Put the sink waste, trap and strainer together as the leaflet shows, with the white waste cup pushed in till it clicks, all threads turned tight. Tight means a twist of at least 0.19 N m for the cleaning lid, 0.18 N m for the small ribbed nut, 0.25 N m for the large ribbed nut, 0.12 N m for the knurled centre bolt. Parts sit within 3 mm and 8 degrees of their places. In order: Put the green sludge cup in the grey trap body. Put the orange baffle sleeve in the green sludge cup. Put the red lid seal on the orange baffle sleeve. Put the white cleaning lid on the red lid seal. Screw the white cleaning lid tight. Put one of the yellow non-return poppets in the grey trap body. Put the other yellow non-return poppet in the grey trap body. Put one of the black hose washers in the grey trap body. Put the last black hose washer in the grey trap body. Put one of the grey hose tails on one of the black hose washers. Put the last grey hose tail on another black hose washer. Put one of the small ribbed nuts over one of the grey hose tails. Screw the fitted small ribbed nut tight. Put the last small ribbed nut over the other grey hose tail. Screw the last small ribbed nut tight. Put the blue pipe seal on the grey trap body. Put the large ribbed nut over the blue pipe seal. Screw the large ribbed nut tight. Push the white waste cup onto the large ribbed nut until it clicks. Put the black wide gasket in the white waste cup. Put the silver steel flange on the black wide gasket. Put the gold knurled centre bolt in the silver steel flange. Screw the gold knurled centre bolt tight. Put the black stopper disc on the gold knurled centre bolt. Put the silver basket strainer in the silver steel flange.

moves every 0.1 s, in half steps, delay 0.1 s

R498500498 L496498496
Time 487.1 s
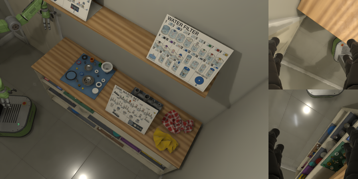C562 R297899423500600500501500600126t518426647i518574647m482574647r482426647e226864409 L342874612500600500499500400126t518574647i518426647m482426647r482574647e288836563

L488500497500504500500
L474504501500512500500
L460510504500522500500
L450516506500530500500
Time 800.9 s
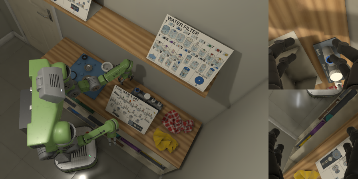C562 R503893353500600500479500598126t518426647i518574647m482574647r482426647e436859325 L522893481502600501579498562072t519544646i518456646m482456646r482544646e457858445

L395510527499466504500
L401540523497468503500
L410560517499468502500
L416574512499466502500
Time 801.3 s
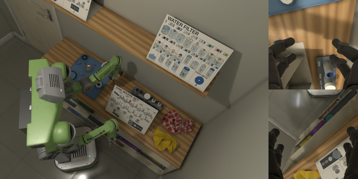C562 R503893353500600500479500598126t518426647i518574647m482574647r482426647e436859325 L501898487501600500561499579072t519544646i518456646m482456646r482544646e442865442

L419578507499466502500
L418578503499468502500
L419576499499468502500
L422574497499468502500
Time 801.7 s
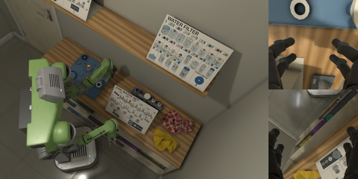C562 R503893353500600500479500598126t518426647i518574647m482574647r482426647e437859325 L484914488501600500540500592072t519544646i518456646m482456646r482544646e430879436

L429570495499472502500
L441558496502476501500
L453546497502480501500
L466532497500484500500
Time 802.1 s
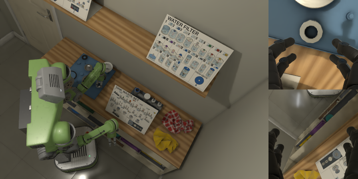C562 R503893353501600500479500598126t518426647i518574647m482574647r482426647e437859325 L470928488501600500521500598072t519544646i518456646m482456646r482544646e422886429

L478520498500490500500
L488508499
L496502499500498500500
hold
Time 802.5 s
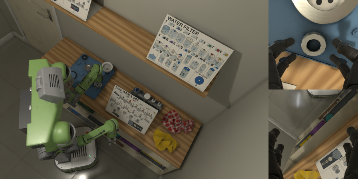C562 R503893353501600500479500598126t518426647i518574647m482574647r482426647e437859325 L466932488501600500515500599072t519544646i518456646m482456646r482544646e421887428

L499498498
L499500498t500497500i500503500m500503500r500497500
L498508499501500502500t500491500i500509500m500509500r500491500
L498518501t500488500i500512500m500512500r500488500
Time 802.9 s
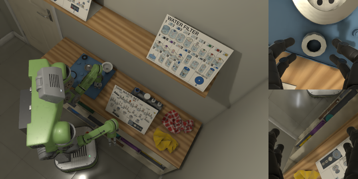C562 R503893353501600500479500598126t518426647i518574647m482574647r482426647e437859325 L466933488500600500514500599066t519541646i518458646m482458646r482541646e421887428

L498522501t500488500i500512500m500512500r500488500
L498520499t500499500i500502500m500502500r500498500
L498512499t500494499i500509499m500509499r500491499
L498506499t500498500i500502500m500502500r500498500
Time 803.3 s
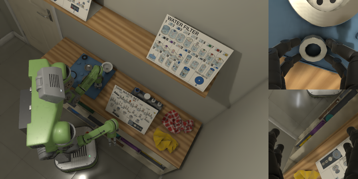C562 R503893353501600500479500598126t518426647i518574647m482574647r482426647e437859325 L466937488499600500514500599048t519532646i518468646m482468646r482532646e421888427

Lt500495500i500505500m500505500r500496500
Lt500497499i500506499m500507499r500494499
Lt500489497i500517496m500517496r500483496
Lt500482495i500526492m500526492r500473492
Lm500526491r500473491
Lt500483495i500525492
L501494498
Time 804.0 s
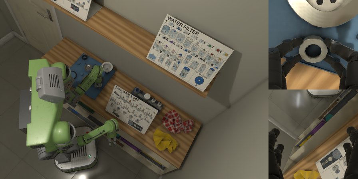C562 R503893353501600500479500598126t518426647i518574647m482574647r482426647e437859325 L466937488500600500514500599040t519528646i518472646m482471646r482529646e420888427

L501486498
L504474499500496500500
L513460499500492500500
L529446500500484500500
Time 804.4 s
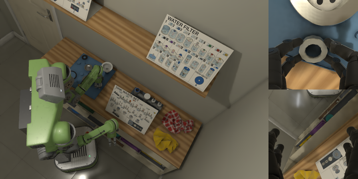C562 R503893353501600500479500598126t518426647i518574647m482574647r482426647e437859325 L467935488499600500513500599039t519527646i518472646m482471646r482529646e421887428

L548436501500476500500
L564430501500468500500
L574424502500462500500
L577420500498456499500
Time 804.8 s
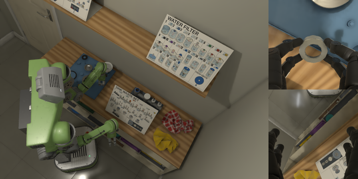C562 R503893353501600500479500598126t518426647i518574647m482574647r482426647e437859325 L476922488499600501496499600039t519527646i518472646m482471646r482529646e427883434

L577420498499452498500
L578420494501450498500
L577420490501448498500
L581426485500448500500
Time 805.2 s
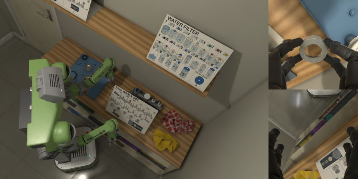C562 R503893353501600500479500598126t518426647i518574647m482574647r482426647e436859325 L495903488499600500458499591039t519527646i518472646m482471646r482529646e442866442

L586436480500450500500
L594454476501450498500e567448514
L601478472501450498500e568464510
L603502466501450498500e569478506
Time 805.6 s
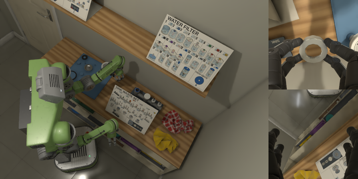C562 R503893353501600500479500598126t518426647i518574647m482574647r482426647e436859325 L512892484499600500430499572039t519527646i518472646m482471646r482529646e452856445

L603518464501448496500e570496503
L599530465501448496500
L594544468501450496500
L587552470501452496500
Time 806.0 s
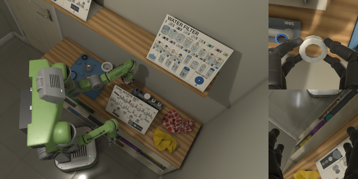C562 R503893353501600500479500598126t518426647i518574647m482574647r482426647e436859325 L537896477498600500407498536039t519527646i518472646m482471646r482529646e472854446

L578554472501452496500
L567550475501458496500
L555542480501464496500
L537532487502472494500
